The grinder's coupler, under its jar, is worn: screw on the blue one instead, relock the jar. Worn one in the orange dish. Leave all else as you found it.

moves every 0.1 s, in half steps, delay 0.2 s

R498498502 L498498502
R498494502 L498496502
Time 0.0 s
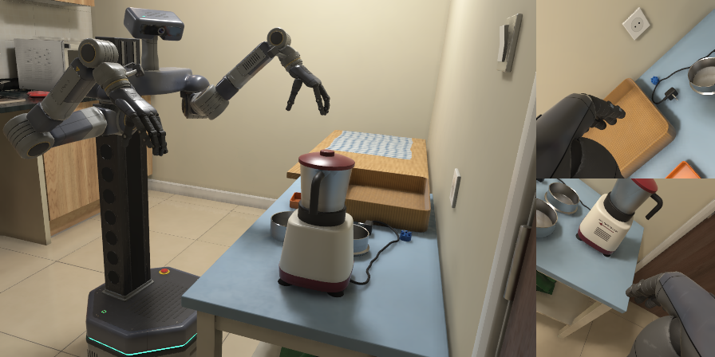C517 R428558504500600500590500456096t515488623i521606624m504606625r487607622l472604602e349560524 L532543593500600500410500544096t515512623i521394624m504394625r487393622l472396602e455544614

R499484504e502486500 L499486504e502486500
R501470504e500472500 L499470504e500472500
R499458504e502460500 L499458504e502460500
R498448502e504454497 L498450502e502452502
R498442502e504448497 L499444504e505448503
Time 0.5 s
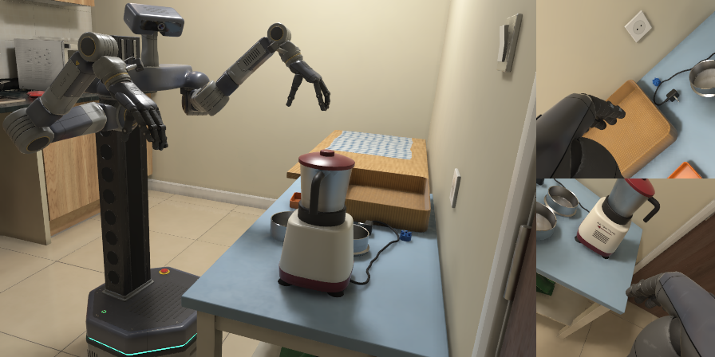C517 R428552504500600500590500456096t515488623i521606624m504606625r487607622l472604602e349554524 L532537593500600500410500544096t515512623i521394624m504394625r487393622l472396602e455538614

R498454502e502456500 L501454504e502456502
R499458504e502460500 L501456504e502458500
R500456502e502458500 L498456502e500456500
R500456502e502456500 L498456502e500458500
R499454504e502456500 L498454502e502456500
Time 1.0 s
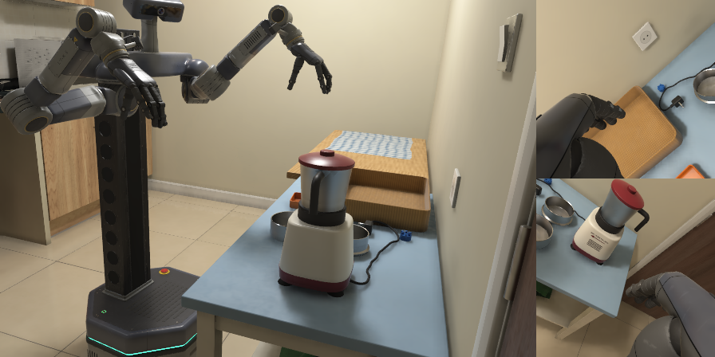C517 R428539504500600500590500456096t515488623i521606624m504606625r487607622l472604602e350541524 L533524593500600500410500544096t515512623i521394624m504394625r487393622l472396602e455525615

R499452504e502456500 L499454504e502456500
R499454504e500456500 L499456504e500456500
R498458502e500460500 L499460504e500460500
R498468502e498468500 L498468502e498466498
R498480502e498480500 L498480502e498478498
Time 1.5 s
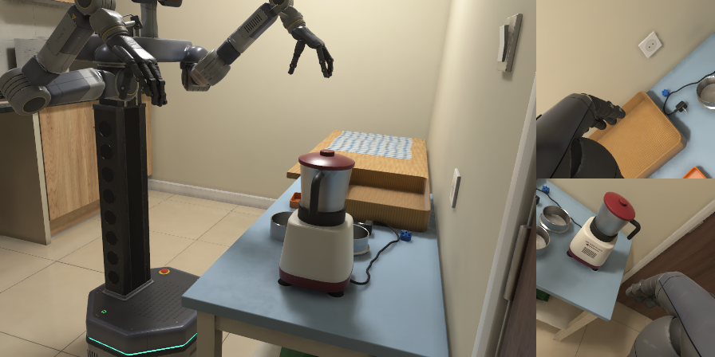C517 R428527504500600500590500456096t515488623i521606624m504606625r487607622l472604602e350529524 L532512593500600500410500544096t515512623i521394624m504394625r487393622l472396602e455513615

hold
hold
hold
hold
hold
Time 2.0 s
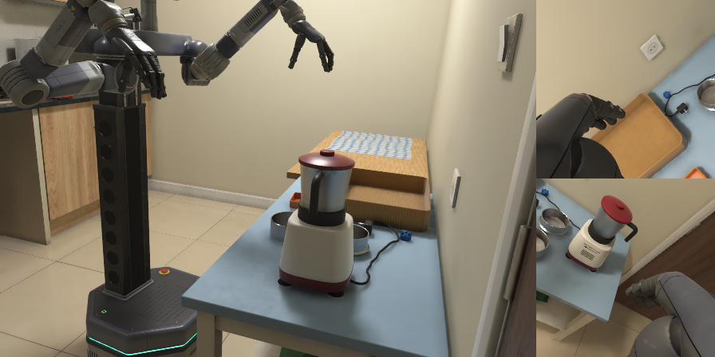C517 R428525504500600500590500456096t515488623i521606624m504606625r487607622l472604602e349527524 L532510593500600500410500544096t515512623i521394624m504394625r487393622l472396602e455511614

hold
L503496508500500498500
L510492512497498496500e511508502
L517490517497496494500e521512505
L524486522496494490500e530516507
L531482527496492488500e532520511
L536478535495492485500e539522514
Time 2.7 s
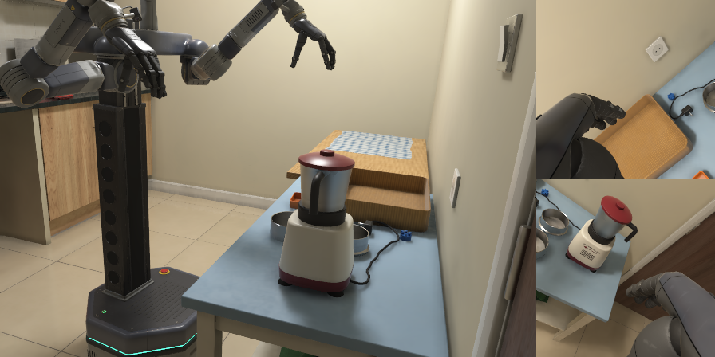C517 R428525504500600500590500456096t515488623i521606624m504606625r487607622l472604602e349527524 L535508596503600499409503542096t515512623i521394624m504394625r487393622l472396602e459513615

L539474538495494483500e546526519
L539472540497494480500e555530525
L539472540498494478500e558534531
L539474538500496476500e561538537
L536478537502498475500
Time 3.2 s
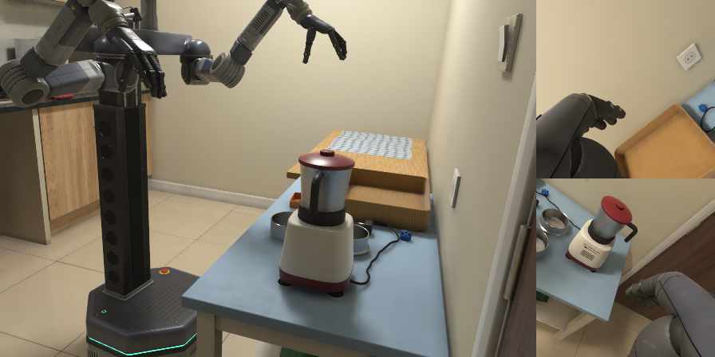C517 R428525504500600500590500456096t515488623i521606624m504606625r487607622l472604602e349527524 L546502604520598497409520536096t515512623i521394624m504394625r487393622l472396602e472520621

L532486533506500477500e563540552
L527494526511504478500e577550572
L524508522515508479500e570548578
L521524515515512483500e555546574
L516542510518514489500e550546583
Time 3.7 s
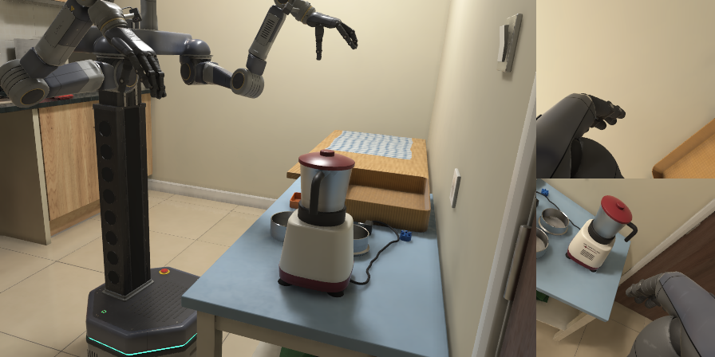C517 R428525504500600500590500456096t515488623i521606624m504606625r487607622l472604602e349527524 L556498612541591503415537538096t515512623i521394624m504394625r487393622l472396602e489532637

L511562506523516494500e545544590
L505584505524518500500e535546591
L502604510526520508500e528544593
L497620519527520514500e520542598
L495630545519510519500e511544604
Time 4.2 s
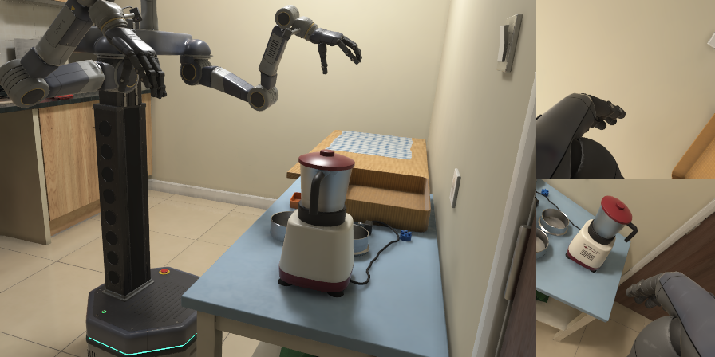C517 R428525504500600500590500456096t515488623i521606624m504606625r487607622l472604602e349527524 L560514614548586515425532558096t515512623i521394624m504394625r487393622l472396602e499544661

L502620587504486524500e499548606
L508600620487466522500e489548605
L503582629479456520500e480546599
L492574623479454518500e474540587
L484568610481456517500e468536578
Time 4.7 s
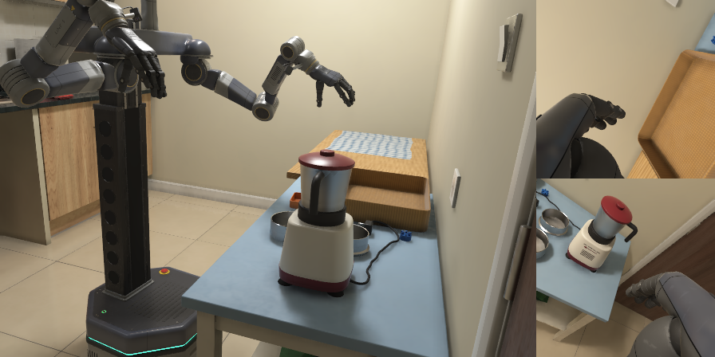C517 R428525504500600500590500456096t515488623i521606624m504606625r487607622l472604602e349527524 L560546635530593523415515551096t515512623i521394624m504394625r487393622l472396602e498557689

L480562599482460515500e465534571
L474556587482462513500e462532561
L472550576484466511500e462528551
L472542565486470511500e464524542
L473536555486474511500e467520536
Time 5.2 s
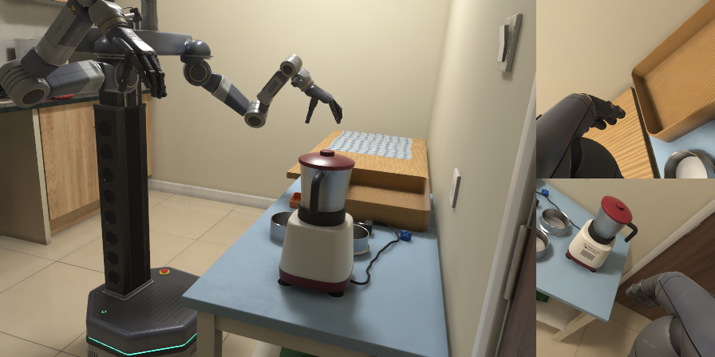C517 R428525504500600500590500456096t515488623i521606624m504606625r487607622l472604602e349527524 L554564662510599512401508513096t515512623i521394624m504394625r487393622l472396602e488567708

L475528543487476508500e470516529
L479522534491480506500e477512520
L482518525495486505500e482510515
L487510518496492503500e488506510
L493504509498496500500e495502505
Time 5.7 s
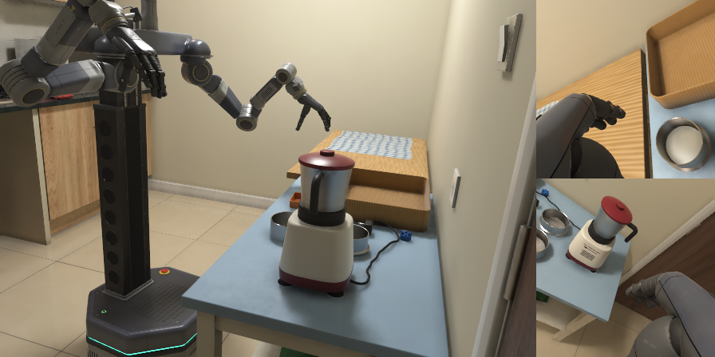C517 R428525504500600500590500456096t515488623i521606624m504606625r487607622l472604602e349527524 L547573673501600502401501490096t515512623i521394624m504394625r487393622l472396602e480572715

hold
hold
hold
hold
hold
L496498503
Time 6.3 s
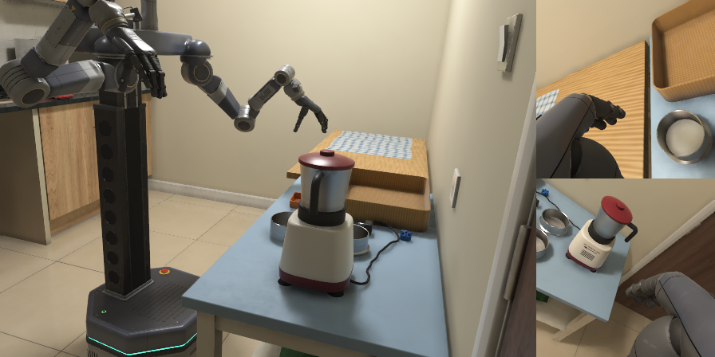C517 R428525504500600500590500456096t515488623i521606624m504606625r487607622l472604602e349527524 L546574675500600500401500487096t515512623i521394624m504394625r487393622l472396602e479572716

hold
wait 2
B503498498
B509494493
B517487487
B525481482
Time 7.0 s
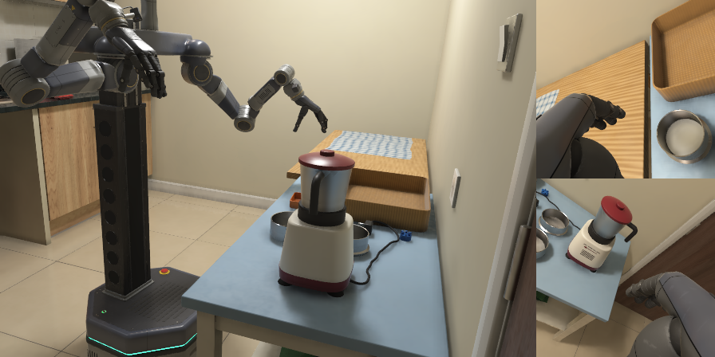C517 R428524504500600500590500456096t515488623i521606624m504606625r487607622l472604602e349527523 L546573674500600500401500487096t515512623i521394624m504394625r487393622l472396602e480572714

B532476477
B538471471
B543466467
B547463464
L498498500500500500500 B550461462
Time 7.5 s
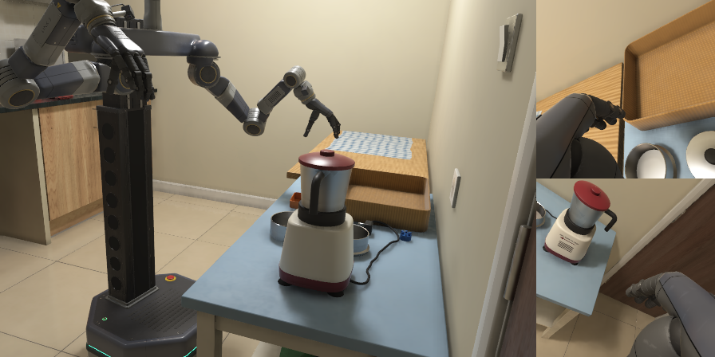C517 R425525482500600500585500448096t515488623i521606624m504606625r487607622l472604602e347527506 L557574642500600500400500496096t515512623i521394624m504394625r487393622l472396602e496572684

L498498500 B552459460
B553458460
B553458460
B552459461
B549462462
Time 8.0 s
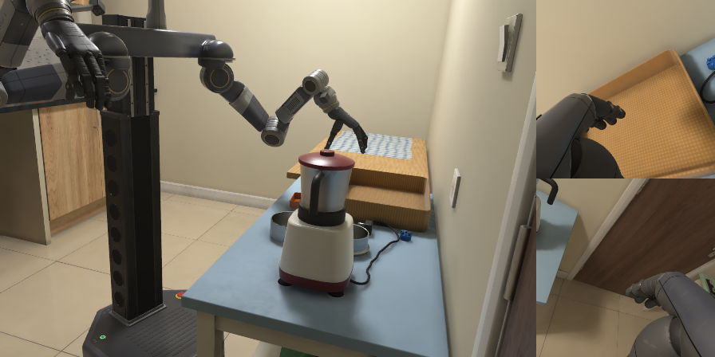C517 R414525446500600500577500436096t515488623i521606624m504606625r487607622l472604602e341527481 L569574584500600500401500511096t515512623i521394624m504394625r487393622l472396602e515572635

B545465465
B540469469
B534474474
B528479479
R501496508 B521484485
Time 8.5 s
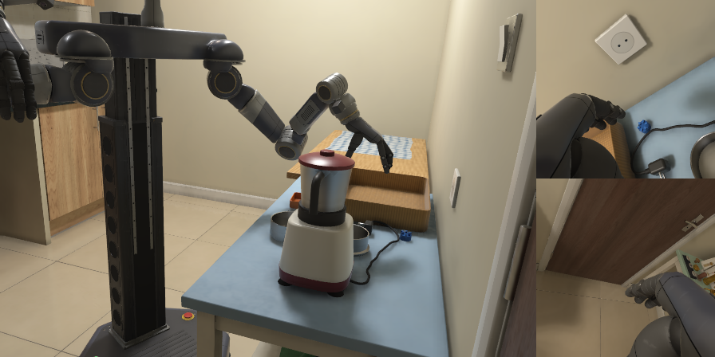C517 R400525415500600500568500426096t515488623i521606624m504606625r487607622l472604602e333527462 L572573532500600500403500524096t515512623i521394624m504394625r487393622l472396602e525572592

B513490491
hold
hold
hold
hold
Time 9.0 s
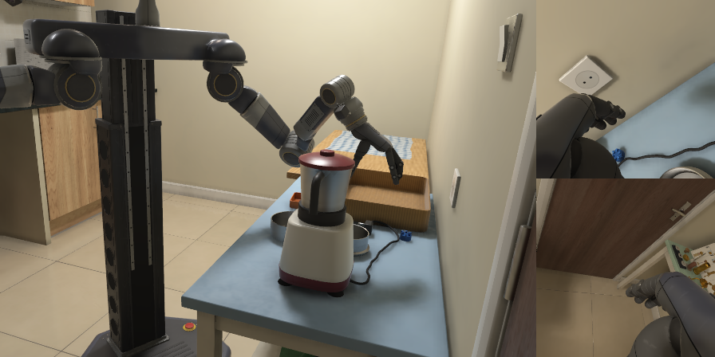C517 R395525406500600501565500424096t515488623i521606624m504606625r487607622l472604602e331527457 L571573516500600500404500528096t515512623i521394624m504394625r487393622l472396602e526572581

hold
hold
hold
hold
hold
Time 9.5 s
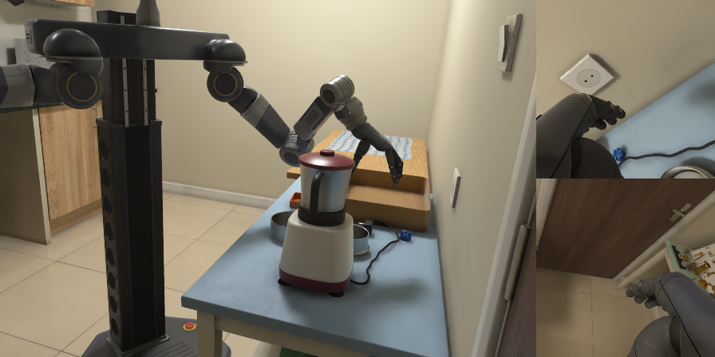C517 R396525407500600500565500424096t515488623i521606624m504606625r487607622l472604602e331527456 L572574516500600500404500528096t515512623i521394624m504394625r487393622l472396602e527572581

Rt500499500i500502500
Rt500493497i500508496m500504498r500502499
Rt498486492i500517490m500513492r500509495l500505497
Rt500480487i500520486m500518488r500515491l499512491
Rt500483487i500519485m500518486r500516489l499515488
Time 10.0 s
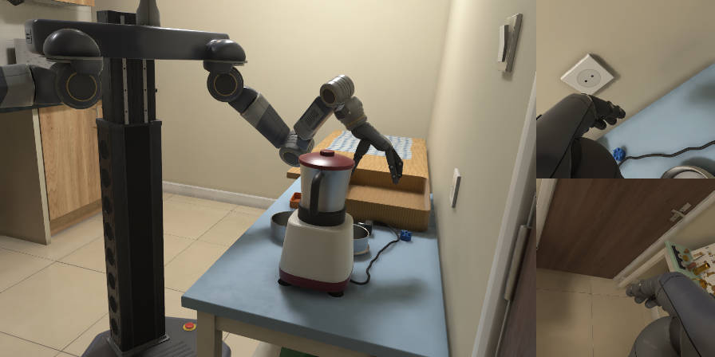C517 R395525407500600500565500424096t515484622i521608623m504609624r487608621l472605602e331527457 L572573516500600500404500528096t515512623i521394624m504394625r487393622l472396602e526572581

Rt501489491i500509491m500513490r500515488l498515486
Ri500505494r500510491
Rt500498498l498506493
Rl499503496
Rt500500499
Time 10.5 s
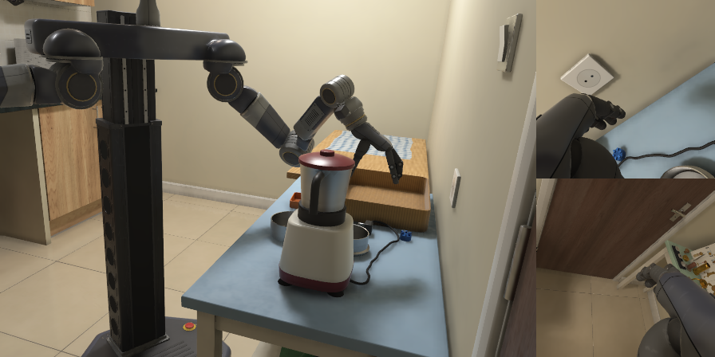C517 R395525407500600500565500424096t515464607i521629608m504630609r487630605l470623586e331527457 L572573516500600500404500528096t515512623i521394624m504394625r487393622l472396602e526572581

Li501500500r500508501l500501501
Li502500500m501500500r500538496l502520507
Li502500500m502500500r502563471l505552498
Lr502553450l507562471
Lr502526452l505541452
Lr501505473l502513464
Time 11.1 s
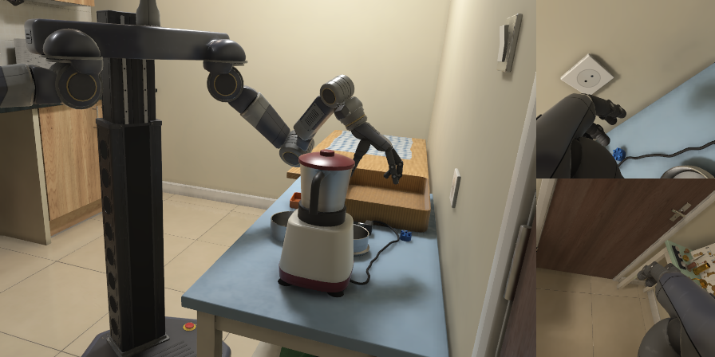C517 R395525407500600500565500424096t515464606i521630607m504631608r487631604l470623586e331527457 L572573516500600500404500528096t515512623i523395624m505394625r488447606l475435607e526572581

Ll500499485
Ll501500498
R512502508 L496500503500504500500t500492501i501511501m500508500r500500498l501500496
R532506519 L493500507500512500500t500488501i501515501m500512500
R556510531 L490500512500522500500t500488501m500512500
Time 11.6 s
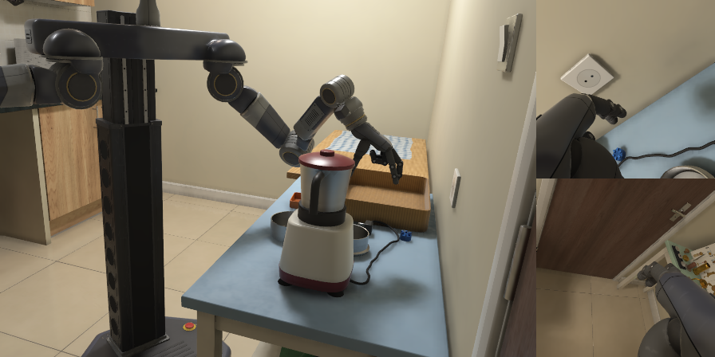C517 R396525407500600500565500424096t515464606i521630607m504631608r487631604l470623586e331527456 L572573516500600500404500528096t515512623i523395624m506394625r490460567l479461563e526572581

R578512542500498500500e520492474 L486498514500530500500t500495500i500504500m500505500l500500499
R591514548e527482469 L487498516500534500500t500496500i500501500m500505500
R594516551500498500500e534480462 L485498517498536500500t500490501i499505500m500504500r500499499l500500499
R591518550e542480459 L483500517498536500500t500497500i500501500m500503500r500499500l500500499
R591518550e550472457 L483500517500536500500l501500500
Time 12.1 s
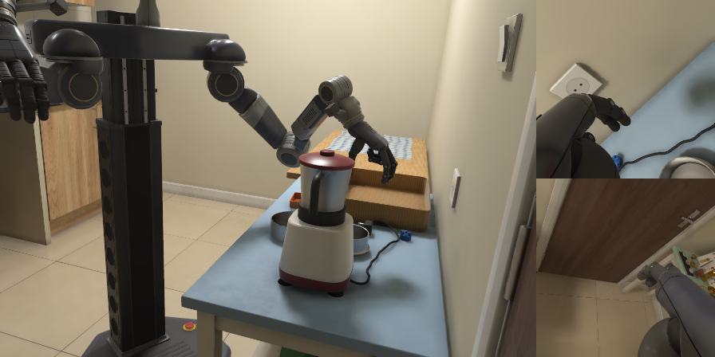C517 R415529417500600500566500424096t515464606i521630607m504631608r487631604l470623586e338523449 L568573519500600500414500551075t515498624i524409625m506408625r490460566l479461560e523575587

R591516550500498498500e558472456 L483498517500536500500r500500501l500500501
R591516550e564470457 L483498517500534500500i500499500
R591516550500498500500e574464457 L485500517500534500500t500501500
R589516550e584470458 L485500517500536502500
R591516548e602494455 L482498515500536502500
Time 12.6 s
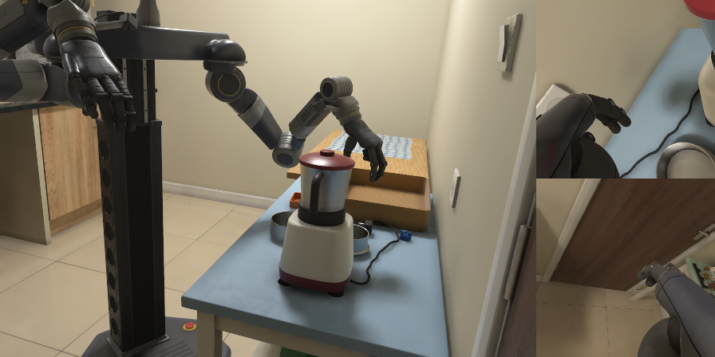C517 R440534430500600500567500425096t515464606i521630607m504631608r487631604l470623586e354515437 L564573523501600500436500577071t515496624i524410625m506410625r490460566l478461560e520576592

R591518548500498498500e610496464 L482498515500534500500
R591518548 L482500515500534500500
R589516548 L483500517500536500500
R589516550500498500500 L483500517500536500500
R589516550e604482501 L483498517498534500500
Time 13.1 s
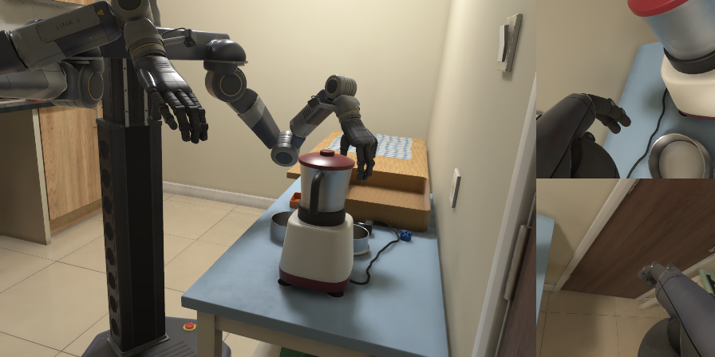C517 R465539443500600500567500426096t515464606i521630607m504631608r487631604l470623586e383511429 L559574527500600500465500594072t515497624i524410625m506410625r490460566l478461560e518576595

R589516548500498498500e601484510 L483498517500534502500
R589516548500498498500e600492516 L482498515500536500500e507484515
R589516548e599496522 L482498513500536500500e508478525
R589516548500498498500e596500531 L482498515500536500500e511476529
R589516548e593502535 L482498515500536500500e511472527
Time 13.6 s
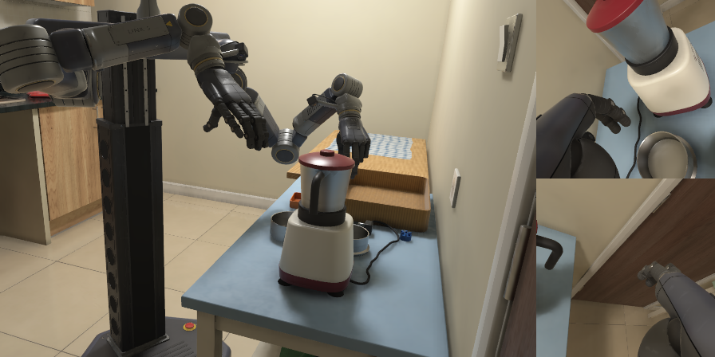C517 R490543456499600500569501427096t515464606i521630607m504631608r487631604l470623586e411507432 L555574531501600500498500600072t515497624i524410625m506410625r490460566l478461560e519573599

R589514548500498498500e590504542 L480500515500534500500e509472527
R589512548e587504548 L480500515500534502500e510470525
R589510548500498498500e584506555 L480498515500534502500e512468522
R589508548e579506562 L484498513500532500500e512468520
R589508548500498500500e576508568 L486498511500526500500e510468521
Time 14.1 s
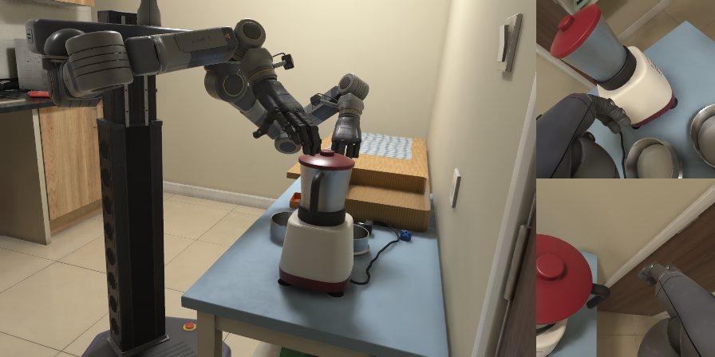C517 R516548469500600500570500428096t515464606i521630607m504631608r487631604l470623586e435508445 L551574535500600500531500595072t515497624i524410625m506410625r490460566l478461560e521565607

R580506541e566508568 L489498508500516500500e507476515
R562504532500498498500e550508557 Le503488506
R538502520e531506537
R513500508
hold
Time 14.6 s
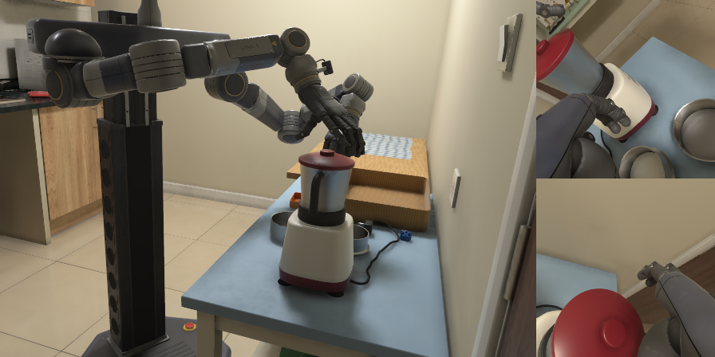C517 R537550481499600500571501430096t515464606i521630607m504631608r487631604l470623586e451509461 L549574538500600500546500589072t515497624i524410625m506410625r490460566l478461560e522560610

hold
hold
hold
hold
R496498501
R494496501
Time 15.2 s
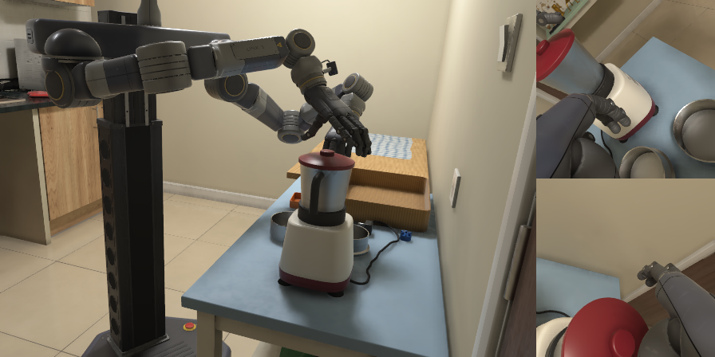C517 R539550481500600500571500430096t515464606i521630607m504631608r487631604l470623586e451509461 L549574537500600500546500589072t515497624i524410625m506410625r490460566l478461560e522560610

hold
R496498501
hold
R496500501
R485508509
R474518516
R478526512
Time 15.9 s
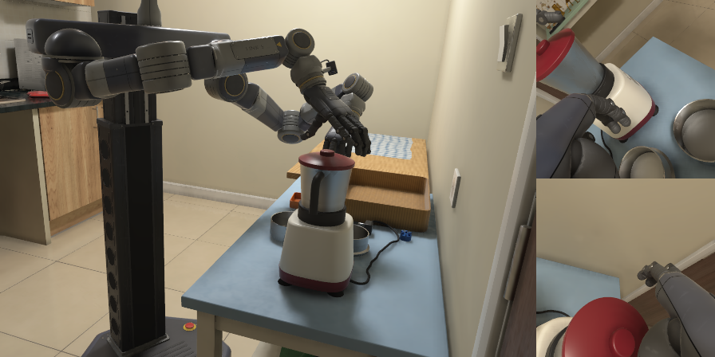C517 R538550482500600500571500430096t515464606i521630607m504631608r487631604l470623586e451510460 L549574537500600500546500589072t515497624i524410625m506410625r490460566l478461560e522560610

R489532506
R496536503
R498534500
R496520499
hold
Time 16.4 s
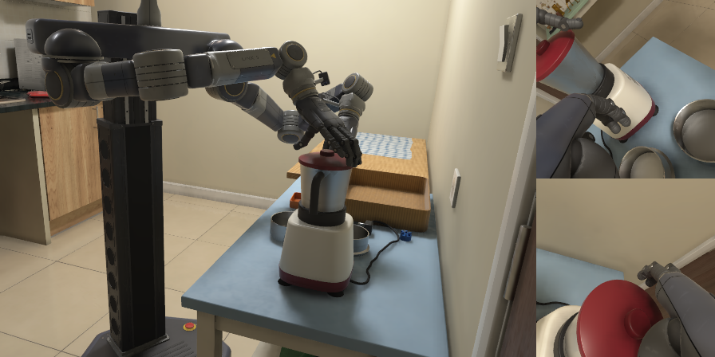C517 R535558484500600500571500430096t515464606i521630607m504631608r487631604l470623586e450514459 L549574537500600500546500589072t515497624i524410625m506410625r490460566l478461560e522560610

R496500501
hold
Rt500504504i500496504m500495504r500496504l502495505
Rt500505505i500495505m500494505r500495504l502495506
Rr500495504l501495506
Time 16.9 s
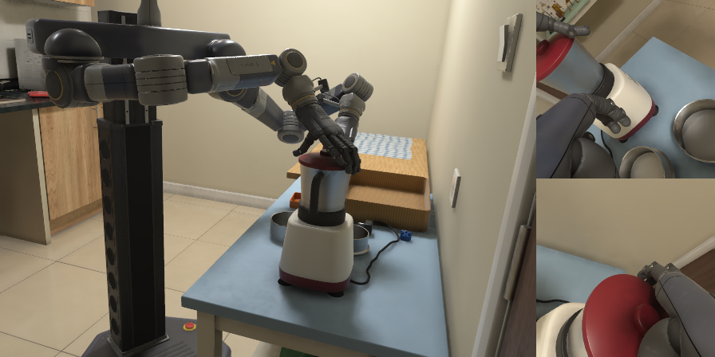C517 R535560484500600500571500430096t515464606i521630607m504631608r487631604l470623586e450515458 L549574537500600500546500589072t515497624i524410625m506410625r490460566l478461560e522560610

Rt500503503i500495504m500495504r500495504l500495505
Rt500503502i500499501m500495504r500496504
Rt500503502m500495504r500496504l500495504
Rt500503502m500495504r500495504l500495504
Rt500503502m500499500r500494504l500496503
